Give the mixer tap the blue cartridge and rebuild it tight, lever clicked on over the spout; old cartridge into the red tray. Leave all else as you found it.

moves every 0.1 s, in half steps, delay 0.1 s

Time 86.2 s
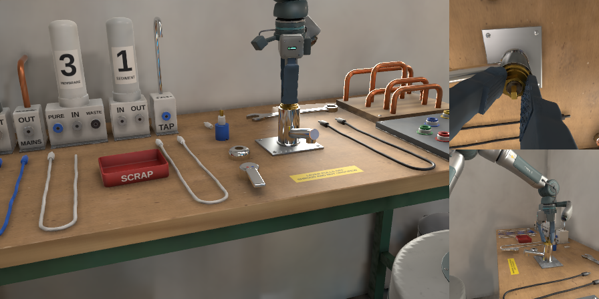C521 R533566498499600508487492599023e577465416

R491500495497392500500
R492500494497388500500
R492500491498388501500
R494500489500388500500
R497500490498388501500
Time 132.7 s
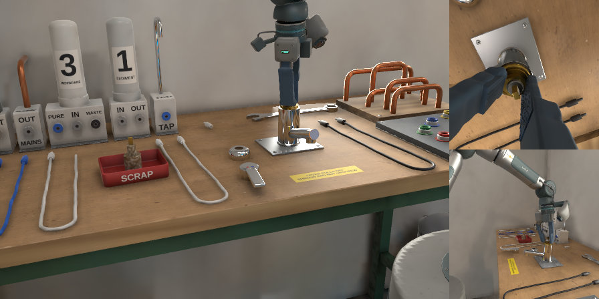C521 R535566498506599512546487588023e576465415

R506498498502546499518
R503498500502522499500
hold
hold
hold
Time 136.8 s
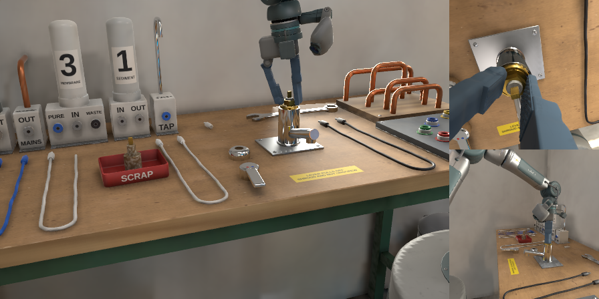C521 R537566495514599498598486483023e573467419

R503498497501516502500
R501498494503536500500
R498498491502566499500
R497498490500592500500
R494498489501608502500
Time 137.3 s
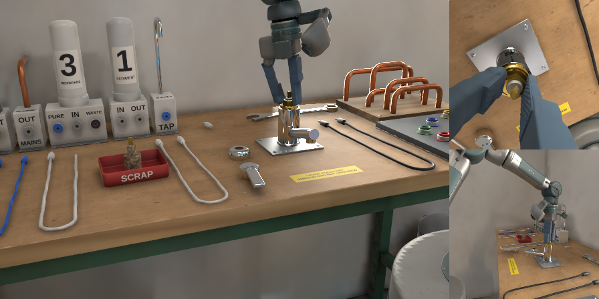C521 R536567493512599492580486441023e573468421

R492498491503612500500
R489498493502614499500
R488498495502614499500
R487498497503614500500
R487498500503614500500
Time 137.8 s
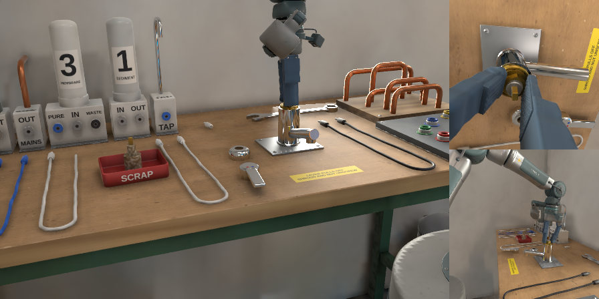C521 R533567492499599486487486402023e575468422

R488498505503614500500
R489498506502614499500
R491498508502614499500
R493498511502614499500
R496498511502614499500
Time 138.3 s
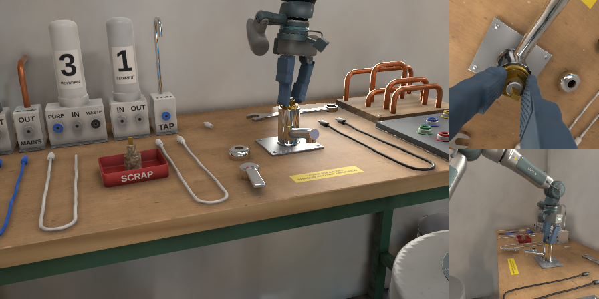C521 R531567494487599494408486464023e578466418

R499498511503614497500
R502500512503614497500
R505500512502614499500
R506500511502614499500
R509500508502614499500
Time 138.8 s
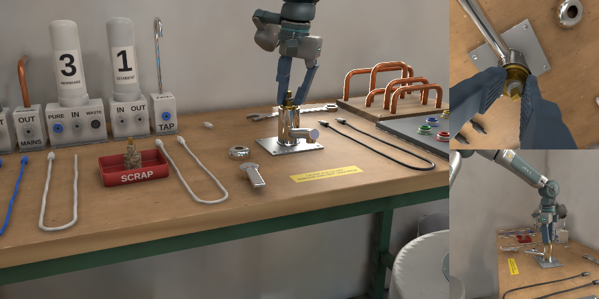C521 R531567497490599509424486564023e579464414

R512500505502616499500
R514498501502616499500
R513498497502612499500
R511498494502602499500
R508498491500578497500
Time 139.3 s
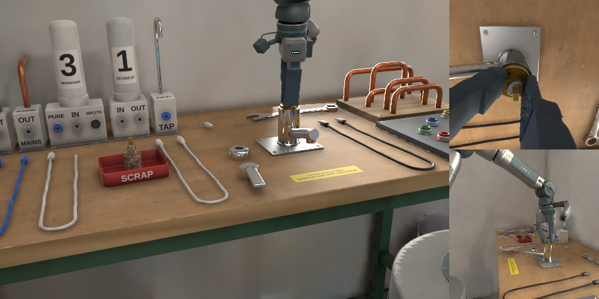C521 R534567498502599514515486598023e577464414

R505498491500552497500
R502498490500530500500
hold
hold
R502498496
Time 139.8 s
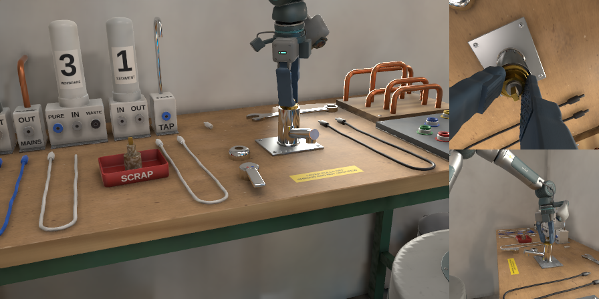C521 R535566498505599514536486592024e577464414

R504498499499504498517
hold
hold
hold
R502498499
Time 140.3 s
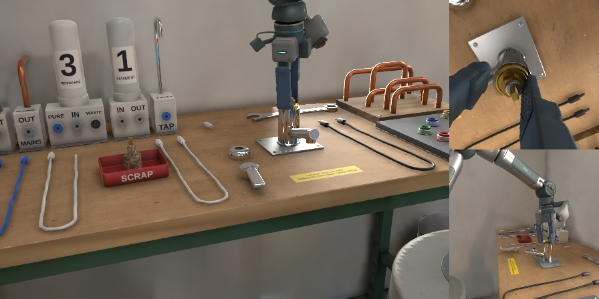C521 R535566498506599513538486592041e576464414

hold
hold
R503490500
R504480502
R504464502
R502454499500498500500
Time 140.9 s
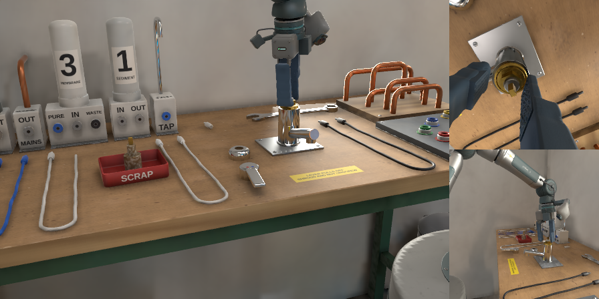C521 R535563499506599513538486591041e577464414

R491454495498486501500
R478462489498468501521
R456484482496444501500
R437506474494424502500
R421534467493408501500
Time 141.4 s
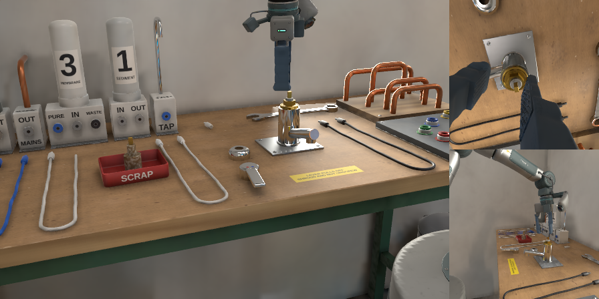C521 R526557496500599511500489599055e576464412

R413550460494398499500
R408564454494396499500
R412568453494400499500
R426566457494416499500
R445556465497438500500
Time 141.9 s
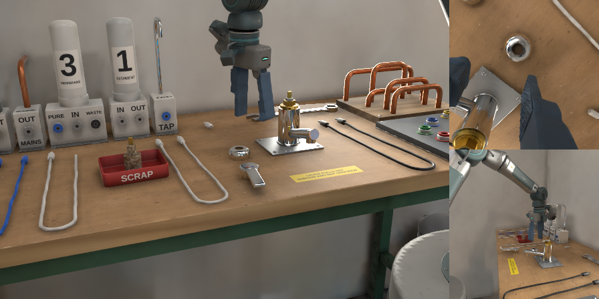C521 R503574484496600504421495562062e563469417

R468538477497464500500
R487520487498482501500
hold
R503500497
hold
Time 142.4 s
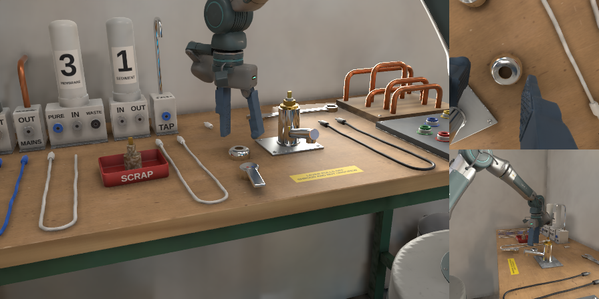C521 R498580481496600502411495546062e560472418

hold
R500502500
R498510501
R496522501
R497532500
